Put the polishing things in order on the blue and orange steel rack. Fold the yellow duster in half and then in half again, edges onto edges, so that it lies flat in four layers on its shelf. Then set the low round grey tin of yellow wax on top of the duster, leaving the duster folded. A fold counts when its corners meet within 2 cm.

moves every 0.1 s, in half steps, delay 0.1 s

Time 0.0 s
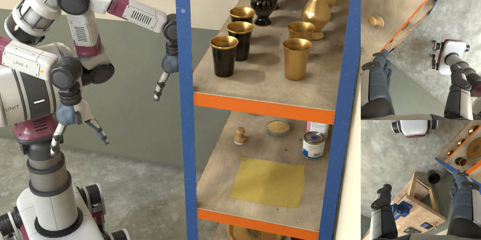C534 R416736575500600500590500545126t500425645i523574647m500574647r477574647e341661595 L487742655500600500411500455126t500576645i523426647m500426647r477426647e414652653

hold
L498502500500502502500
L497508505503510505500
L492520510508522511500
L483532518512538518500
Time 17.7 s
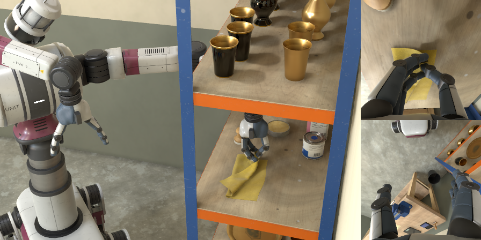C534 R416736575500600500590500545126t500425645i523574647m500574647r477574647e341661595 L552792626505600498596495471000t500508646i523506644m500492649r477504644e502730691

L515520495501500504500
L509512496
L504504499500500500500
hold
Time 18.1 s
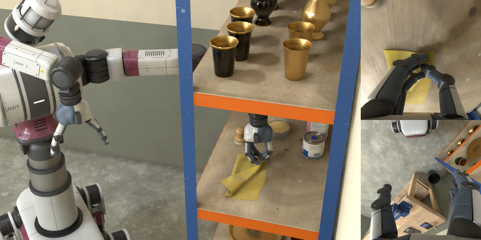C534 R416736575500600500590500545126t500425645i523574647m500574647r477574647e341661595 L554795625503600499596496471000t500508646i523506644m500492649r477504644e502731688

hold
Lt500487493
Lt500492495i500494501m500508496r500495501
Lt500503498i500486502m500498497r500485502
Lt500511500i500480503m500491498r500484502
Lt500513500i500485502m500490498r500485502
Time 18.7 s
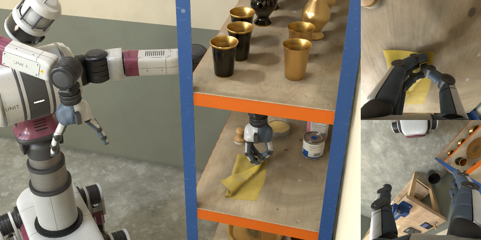C534 R416736575500600500590500545126t500425645i523574647m500574647r477574647e341661595 L554795625504600499596496471000t500508644i523499645m500491648r477497645e502731688

Lt500512500i500486501m500491499r500488501
Lt500506500m500496500r500492501
hold
hold
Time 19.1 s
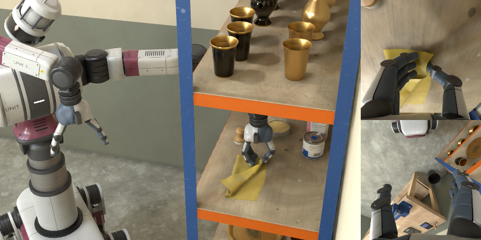C534 R416736575500600500590500545126t500425645i523574647m500574647r477574647e341661595 L554795625504600499596496471020t500520645i523483646m500482646r477483647e502731688

L509500496499500496500
L517496494498500490500
L517484494498500488500
L510472498496498489500
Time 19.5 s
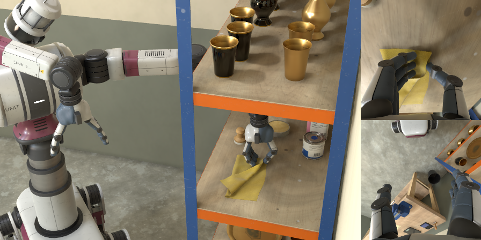C534 R416736575500600500590500545126t500425645i523574647m500574647r477574647e341661595 L557793624509600498595491471020t500520645i523482646m500482647r477482647e502730688

L498466500496486493500
L490466500498470498500
L486476501498454502500
L484488501497444505500
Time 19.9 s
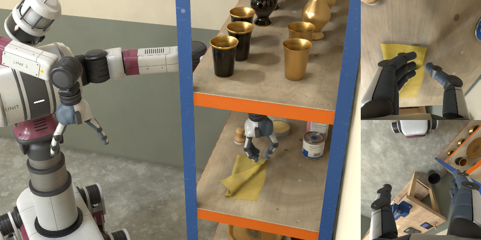C534 R416736575500600500590500545126t500425645i523574647m500574647r477574647e341661595 L555786624512599498599488491020t500520645i523482646m500482647r477482647e502728690

L484496503497440505500
L484496503497440507500e498504502
L482494502497440507500e500506500
L482494502497440507500
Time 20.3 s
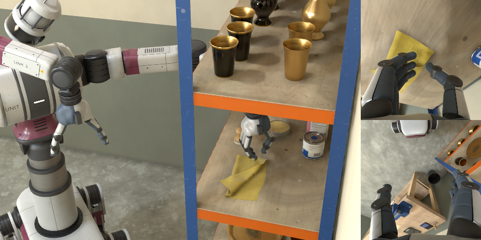C534 R416736575500600500590500545126t500425645i523574647m500574647r477574647e341661595 L552785625508600500593492535020t500520645i523482646m500482647r477482647e502729691

L484494501497440505500
L484496503497440505500
L482496504497440507500
L482494502497442507500
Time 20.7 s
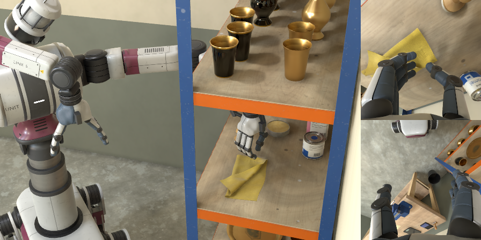C534 R416736575500600500590500545126t500425645i523574647m500574647r477574647e341661595 L549784626505600501573496568020t500520645i523482646m500482647r477482647e502728692

L484494501497444507500
L486496503497448505500
L488498502499456504500
L490498502499466504500
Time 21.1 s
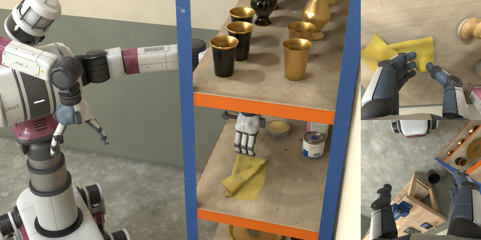C534 R416736575500600500590500545126t500425645i523574647m500574647r477574647e341661595 L545783626501600500537500593020t500520645i523482646m500482647r477482647e502728693

L494498501498482502500
hold
hold
L502500498500500500500
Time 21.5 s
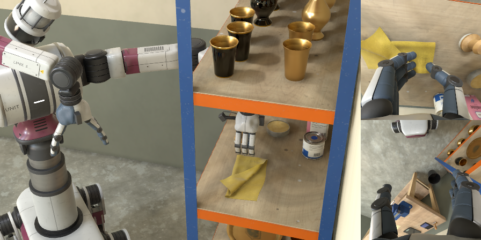C534 R416736575500600500590500545126t500425645i523574647m500574647r477574647e341661595 L544783626500600499529501596020t500520645i523482646m500482647r477482647e502727694

hold
L500500500
L500502500
L506516499
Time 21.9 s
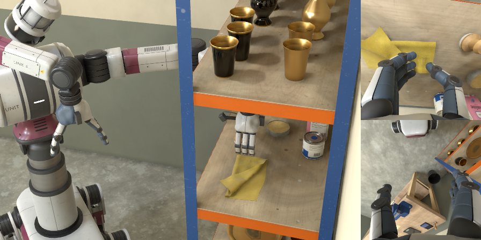C534 R416736575500600500590500545126t500425645i523574647m500574647r477574647e341661595 L544784626500600499529501596020t500520645i523482646m500482647r477482647e502727694

L514532497
L517542494500502500500e501518485
L517546494
L512540498500502500500
